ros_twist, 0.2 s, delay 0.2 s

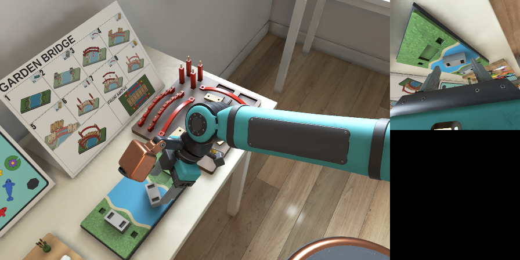R 650 -28 66, 42 37 -83, -65 76 1, 72. Camera 427 311 786, 22 -58 -79, -94 -35 -1

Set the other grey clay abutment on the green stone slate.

twist: {linear: {x: 0.018, y: 0.017, z: 0.016}, angular: {x: -0.48, y: 0.55, z: 0.00}}
gripper: {position: 0.072}
